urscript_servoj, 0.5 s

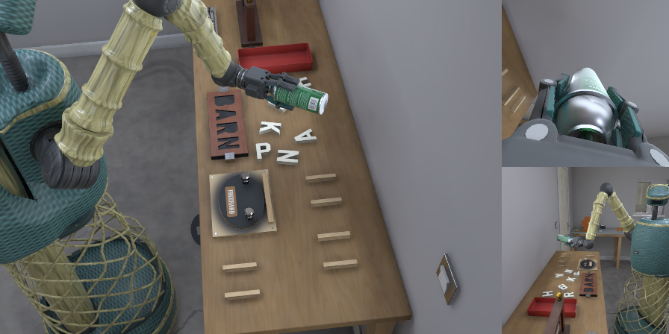R joints 144 1 14 121 -111 -90 65, 730 -308 320, 51 -86 -1, 1 0 100, 64. Torso joints 658. Camera 6 -1323 1470, 31 56 -77, 85 -53 -4
servoj([2.5079, 0.0093, 0.2478, 2.1172, -1.9377, -1.5668, 1.1349])
rq_move(109)
set_torso([0.658])

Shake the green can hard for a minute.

servoj([2.5554, -0.1583, 0.5397, 2.2009, -1.6339, -1.7240, 1.2048])
rq_move(131)
